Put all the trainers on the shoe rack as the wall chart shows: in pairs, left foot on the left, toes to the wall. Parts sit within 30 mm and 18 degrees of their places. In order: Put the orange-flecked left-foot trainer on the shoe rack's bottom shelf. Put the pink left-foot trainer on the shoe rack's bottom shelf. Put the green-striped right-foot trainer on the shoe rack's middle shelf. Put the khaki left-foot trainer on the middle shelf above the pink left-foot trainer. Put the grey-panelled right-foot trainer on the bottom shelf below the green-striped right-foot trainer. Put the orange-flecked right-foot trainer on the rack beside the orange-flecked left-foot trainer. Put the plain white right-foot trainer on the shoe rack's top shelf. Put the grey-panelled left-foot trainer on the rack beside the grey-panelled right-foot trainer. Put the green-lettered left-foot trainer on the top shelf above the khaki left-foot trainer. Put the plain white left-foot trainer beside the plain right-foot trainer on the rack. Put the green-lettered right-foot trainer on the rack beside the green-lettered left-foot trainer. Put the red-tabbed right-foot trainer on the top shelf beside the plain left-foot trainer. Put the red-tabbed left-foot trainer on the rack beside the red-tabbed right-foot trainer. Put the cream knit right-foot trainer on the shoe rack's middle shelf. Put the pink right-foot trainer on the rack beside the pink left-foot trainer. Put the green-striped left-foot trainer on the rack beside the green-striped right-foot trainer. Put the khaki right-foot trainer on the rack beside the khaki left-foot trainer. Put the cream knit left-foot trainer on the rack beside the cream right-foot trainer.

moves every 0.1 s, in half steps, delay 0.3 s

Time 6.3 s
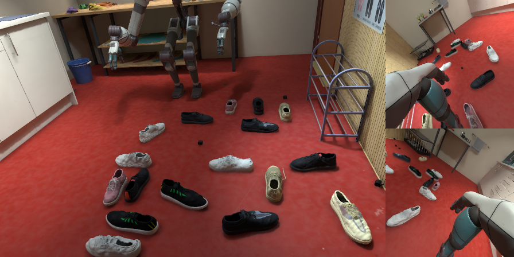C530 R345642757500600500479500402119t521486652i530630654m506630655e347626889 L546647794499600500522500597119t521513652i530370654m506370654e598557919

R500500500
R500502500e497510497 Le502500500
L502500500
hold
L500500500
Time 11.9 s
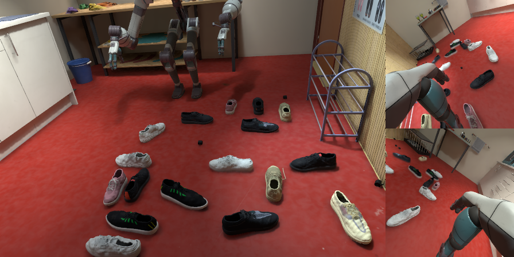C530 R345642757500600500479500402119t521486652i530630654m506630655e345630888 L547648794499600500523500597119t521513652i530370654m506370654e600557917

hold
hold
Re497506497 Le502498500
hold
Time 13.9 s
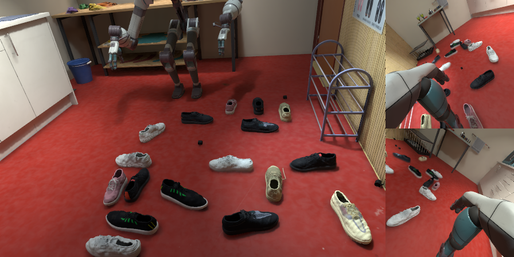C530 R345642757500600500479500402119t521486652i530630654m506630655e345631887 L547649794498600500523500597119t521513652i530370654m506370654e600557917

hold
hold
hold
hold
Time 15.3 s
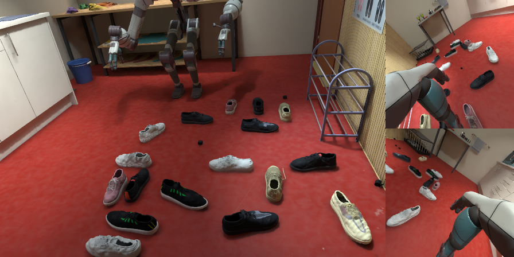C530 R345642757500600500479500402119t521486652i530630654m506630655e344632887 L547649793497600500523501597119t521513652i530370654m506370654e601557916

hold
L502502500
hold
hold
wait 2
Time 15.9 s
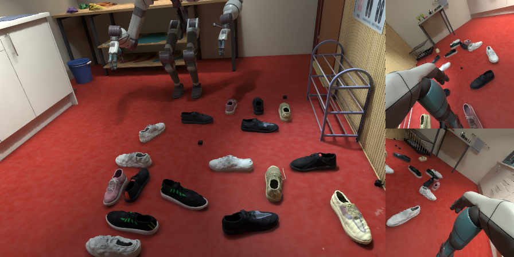C530 R345642757500600500479500402119t521486652i530630654m506630655e344632887 L548649793497600500523501597119t521513652i530370654m506370654e601556916

Re498506498 Le502496500
hold
hold
L500500500
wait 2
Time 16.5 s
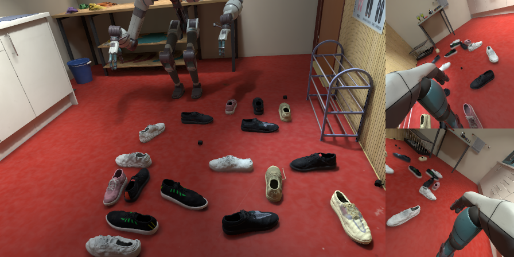C530 R345642757500600500479500402119t521486652i530630654m506630655e344633887 L548649793497600500523501597119t521513652i530370654m506370654e601556916

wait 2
L502502500498502502500
hold
L500500500500500500500
hold
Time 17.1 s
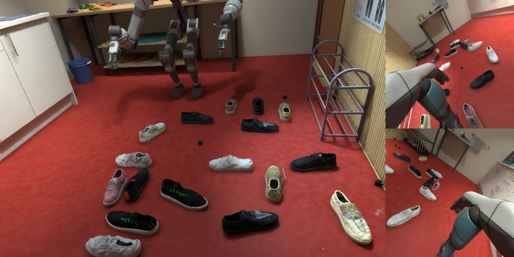C530 R345642757500600500479500402119t521486652i530630654m506630655e344633887 L548649793497600500523501597119t521513652i530370654m506370654e601556916

hold
hold
hold
L502502500
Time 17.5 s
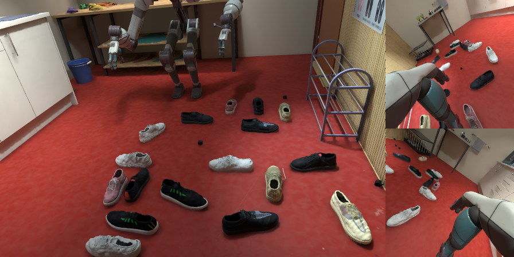C530 R345642757500600500479500402119t521486652i530630654m506630655e344633887 L548650793497600500524501597119t521513652i530370654m506370654e602555916

Re497506497 Le500502500
hold
hold
hold
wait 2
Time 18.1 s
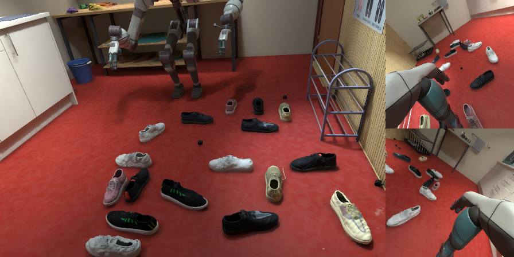C530 R345642757500600500479500402119t521486652i530630654m506630655e344634886 L548650793497600500524501597119t521513652i530370654m506370654e601556916

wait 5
L502502500
hold
hold
hold
hold
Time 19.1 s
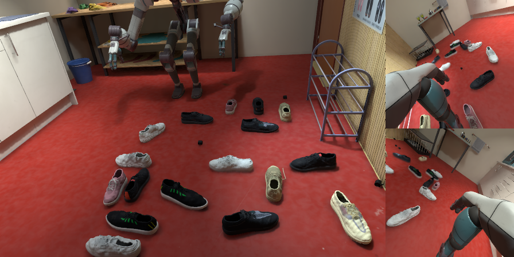C530 R345642757500600500479500402119t521486652i530630654m506630655e344634886 L548650793497600500524501597119t521513652i530370654m506370654e602556916

Re497506497 L500500500500500502500e502498498
hold
L502502498
hold
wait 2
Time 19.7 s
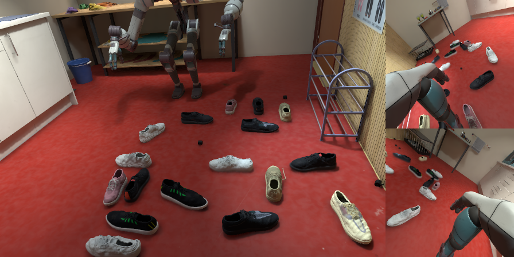C530 R345642757500600500479500402119t521486652i530630654m506630655e343635886 L548650793496600500524501597119t521513652i530370654m506370654e602555915

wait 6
Re497506497 L502502500e502496498
Le503496497
hold
hold
hold
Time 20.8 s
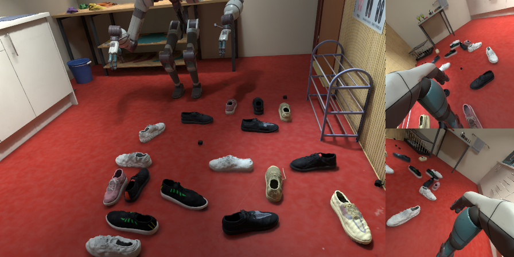C530 R345642757500600500479500402119t521486652i530630654m506630655e343635886 L549650793496600500524501597119t521513652i530370654m506370654e602555915

hold
L500500500500502500500
hold
Re497506497 Le498502502
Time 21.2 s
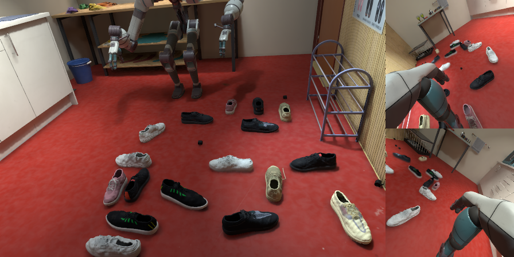C530 R345642757500600500479500402119t521486652i530630654m506630655e343635886 L549651793496600500524501597119t521513652i530370654m506370654e602555915

hold
hold
hold
hold
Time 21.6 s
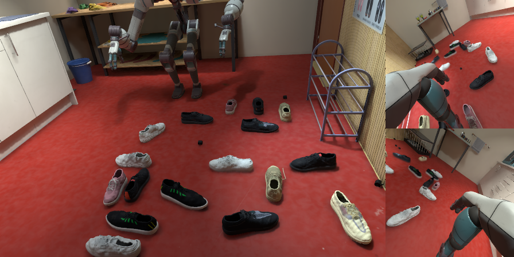C530 R345642757500600500479500402119t521486652i530630654m506630655e343635886 L549651793496600500524501597119t521513652i530370654m506370654e603555915

hold
L502502500
hold
hold
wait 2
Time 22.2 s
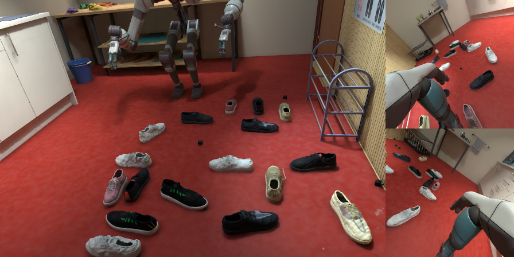C530 R345642757500600500479500402119t521486652i530630654m506630655e343636885 L549651793496600500525501597119t521513652i530370654m506370654e602555915

hold
L500502498
hold
L502500500
hold
L500500500
hold
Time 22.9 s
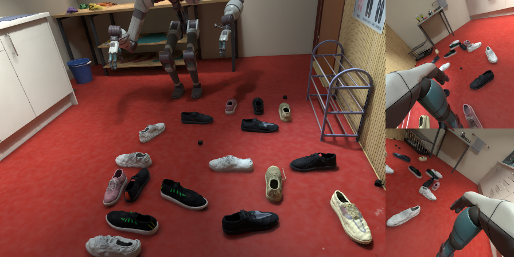C530 R345642757500600500479500402119t521486652i530630654m506630655e343636885 L549651793496600500525501597119t521513652i530370654m506370654e602555915

hold
Re497506497 Le502496500
L500500500500500502500
hold
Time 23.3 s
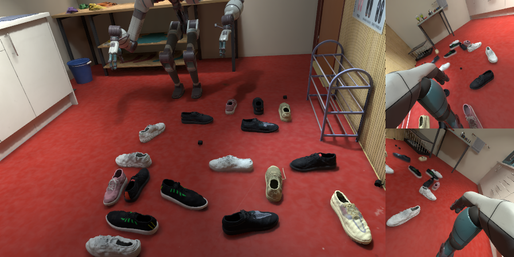C530 R345642757500600500479500402119t521486652i530630654m506630655e343636885 L549651793496600500525501597119t521513652i530370654m506370654e602555914

L500500500
hold
hold
hold
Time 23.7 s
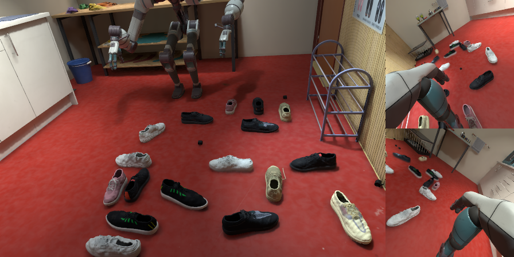C530 R345642757500600500479500402119t521486652i530630654m506630655e342636885 L549651792495600500525501597119t521513652i530370654m506370654e603554914

L502500500
hold
L500502500
L500502500
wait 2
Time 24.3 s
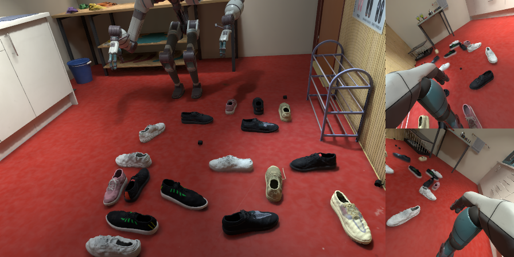C530 R345642757500600500479500402119t521486652i530630654m506630655e342636885 L549651793495600500525501597119t521513652i530370654m506370654e603554914

hold
hold
hold
Re497506497 Le498500502
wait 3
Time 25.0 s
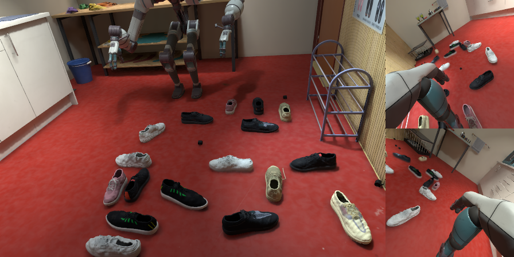C530 R345642757500600500479500402119t521486652i530630654m506630655e342637885 L549651793495600500525501597119t521513652i530370654m506370654e603554914

hold
hold
hold
L502502500
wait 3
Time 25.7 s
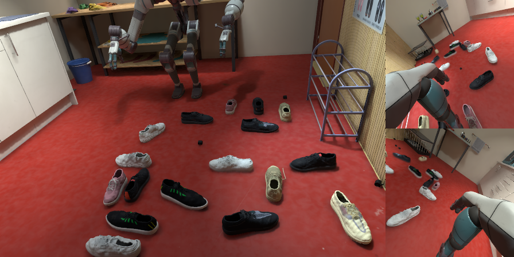C530 R345642757500600500479500402119t521486652i530630654m506630655e342637884 L549651793495600500524501597119t521513652i530370654m506370654e603554914

L500500500498500500500
hold
hold
hold
hold
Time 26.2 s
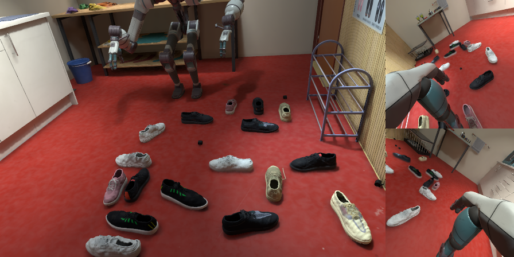C530 R345642757500600500479500402119t521486652i530630654m506630655e342637884 L549651792495600500525502597119t521513652i530370654m506370654e603554914

hold
Re497506497 L502502500e503496495
Le503496495
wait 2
L500500500
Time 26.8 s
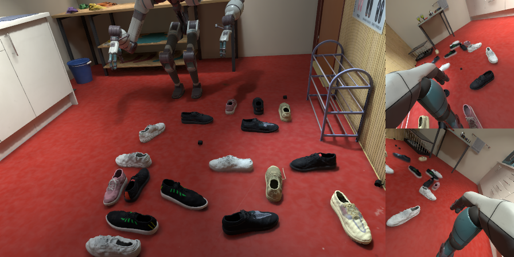C530 R345642757500600500479500402119t521486652i530630654m506630655e342638884 L550652793495600499524502597119t521513652i530370654m506370654e603554914

hold
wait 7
Re497506497 L502502500500502502500e502498498
Le503496493
L502502498500500500500
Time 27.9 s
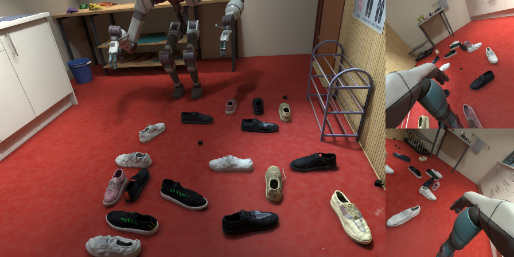C530 R345642757500600500479500402119t521486652i530630654m506630655e342638884 L550652792495600499524502597119t521513652i530370654m506370654e603554914

L500500500
hold
hold
hold
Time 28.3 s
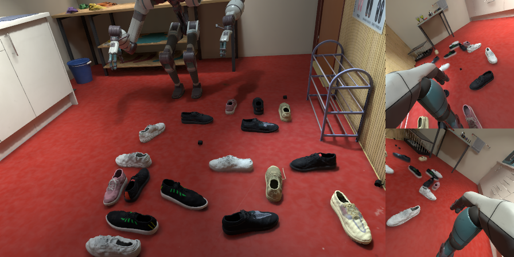C530 R345642757500600500479500402119t521486652i530630654m506630655e341639884 L550652792494600499525502597119t521513652i530370654m506370654e603553913

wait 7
L502502500
hold
L500500500
hold
hold
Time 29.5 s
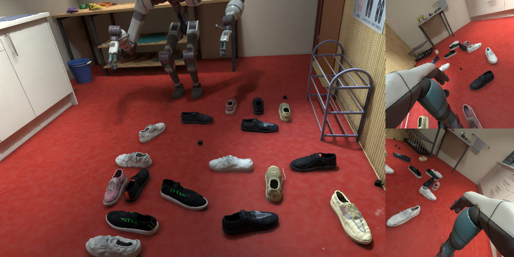C530 R345642757500600500479500402119t521486652i530630654m506630655e341639884 L550652792494600499525502597119t521513652i530370654m506370654e603554914

hold
hold
hold
Re497506497 L502502500e505494495
Le505492495
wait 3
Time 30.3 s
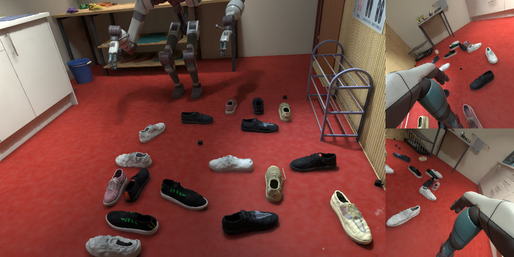C530 R345642757500600500479500402119t521486652i530630654m506630655e341639883 L550652792494600500525502597119t521513652i530370654m506370654e604553913

hold
hold
L500500498500500502500
hold
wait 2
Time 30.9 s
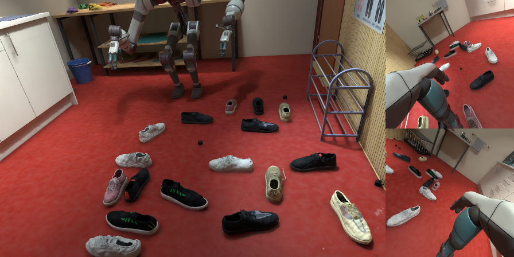C530 R345642757500600500479500402119t521486652i530630654m506630655e341639883 L550652792494600499525502597119t521513652i530370654m506370654e604553913

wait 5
L502502500
Re497506497 Le498502502
hold
hold
hold
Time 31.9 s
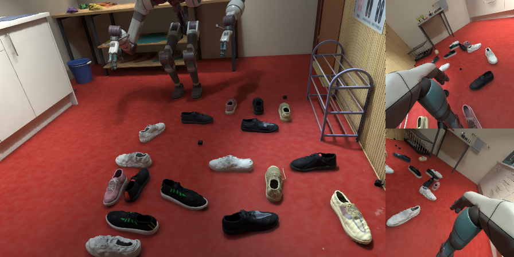C530 R345642757500600500479500402119t521486652i530630654m506630655e341639883 L550652792493600500525502597119t521513652i530370654m506370654e604552912

hold
hold
hold
hold
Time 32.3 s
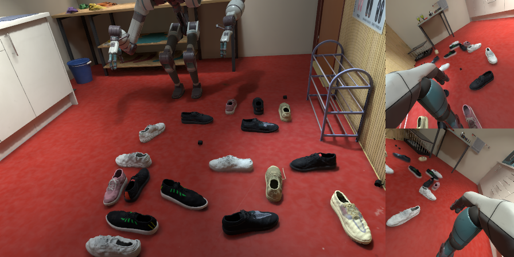C530 R345642757500600500479500402119t521486652i530630654m506630655e341640883 L550653792493600500525502597119t521513652i530370654m506370654e604553912

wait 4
L502502500
hold
hold
hold
Re495504497 L500500500500502500500e502496498
hold
L502502500
hold
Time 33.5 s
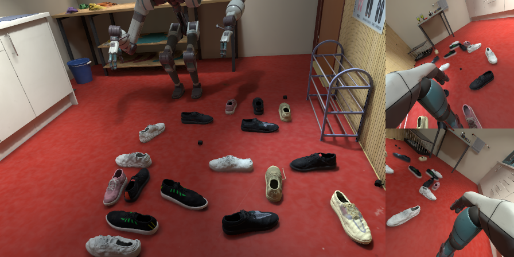C530 R345642757500600500479500402119t521486652i530630654m506630655e341640883 L551653792493600500525502597119t521513652i530370654m506370654e604553912

hold
hold
hold
Re499506496 L500500500500500502500e500496498
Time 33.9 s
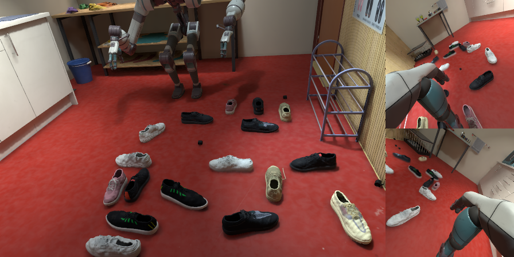C530 R345642757500600500479500402119t521486652i530630654m506630655e340641882 L551653792493600500526502597119t521513652i530370654m506370654e604552912

Le502494498
L502502500
hold
hold
hold
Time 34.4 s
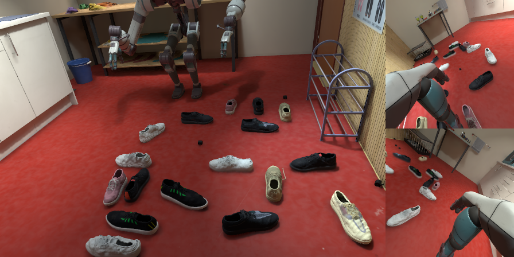C530 R345642757500600500479500402119t521486652i530630654m506630655e340642882 L551653792492600500526502597119t521513652i530370654m506370654e605551911

hold
hold
hold
L502500498
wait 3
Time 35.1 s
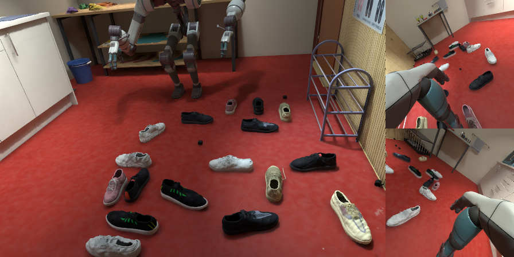C530 R345642757500600500479500402119t521486652i530630654m506630655e340642882 L551653792492600500526502597119t521513652i530370654m506370654e605551911

hold
Re497506497 L500502500e500496498
Le501496496
hold
L500500500
hold
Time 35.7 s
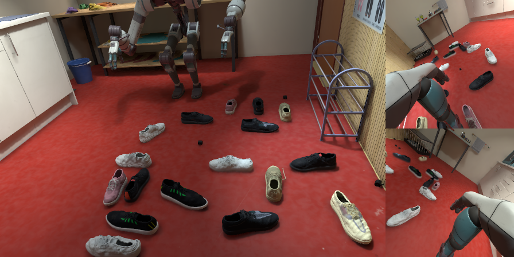C530 R345642757500600500479500402119t521486652i530630654m506630655e340642882 L551654791492600500526502597119t521513652i530370654m506370654e605551911

hold
L500500500
R500500500
L502500500
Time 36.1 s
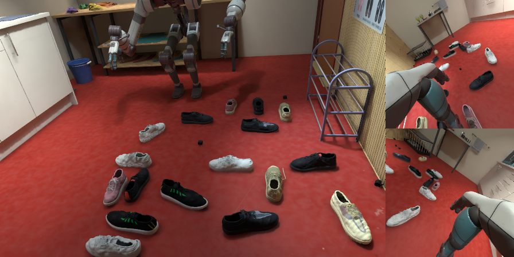C530 R345642757500600500479500402119t521486652i530630654m506630655e339643881 L551654791492600500526502597119t521513652i530370654m506370654e605551910

R500500500 L502502500
hold
hold
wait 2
Re497506497 L500500500498500502500e500494498
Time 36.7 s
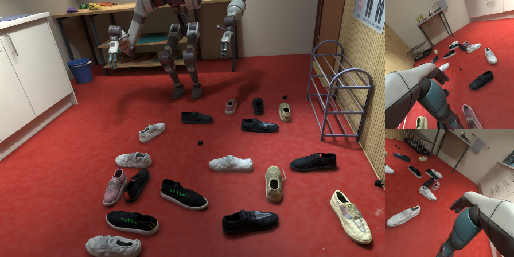C530 R345642757500600500479500402119t521486652i530630654m506630655e339643881 L552654791492600500526502597119t521513652i530370654m506370654e605551910

L502502500e500494498
Le500498498
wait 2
L500500500
hold
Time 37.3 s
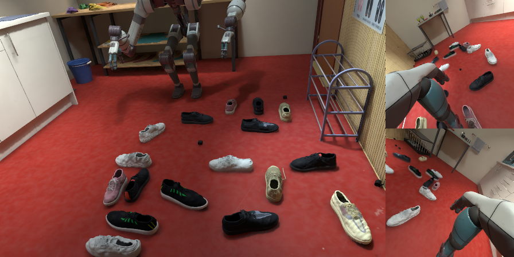C530 R345642757500600500479500402119t521486652i530630654m506630655e339644881 L552654791491600499526503597119t521513652i530370654m506370654e605550910

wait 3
Re497506497 L502500500500502500500e501498496
Le501496496
hold
hold
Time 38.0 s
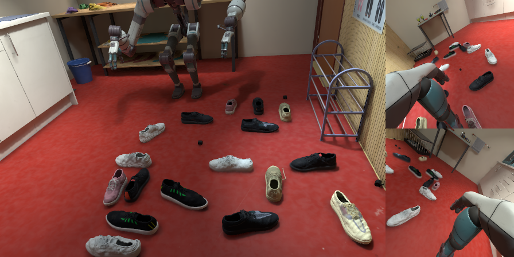C530 R345642757500600500479500402119t521486652i530630654m506630655e339644881 L552654791491600499526503597119t521513652i530370654m506370654e605550910

hold
hold
hold
L500502500
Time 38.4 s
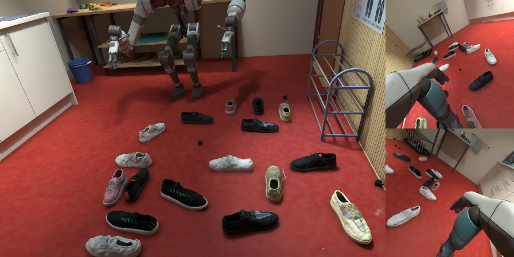C530 R345642757500600500479500402119t521486652i530630654m506630655e338644880 L552654791491600499527503596119t521513652i530370654m506370654e605549910

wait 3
Re497506497 L502500500e501496496
hold
L502502500
hold
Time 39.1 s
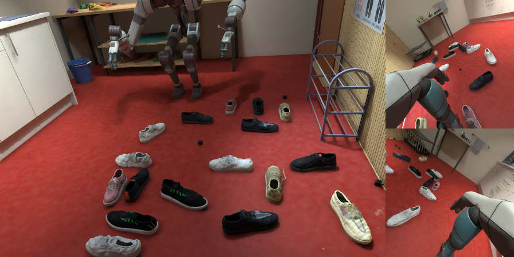C530 R345642757500600500479500402119t521486652i530630654m506630655e338644880 L552654791491600499527503596119t521513652i530370654m506370654e605549910

hold
hold
hold
Re497506497 L500500500500500502500e501496496
